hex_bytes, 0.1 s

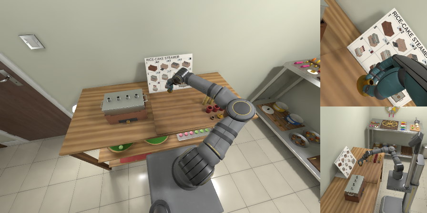R 73 539 588, 0 100 0, -32 0 95, 9, tips 13 26 104, 20 48 106, 5 48 106. Base. Camera 710, 0 79 62, 100 0 0

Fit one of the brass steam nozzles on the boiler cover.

8FF88E7C18078037A0FFF800800800800800800800800800800800800
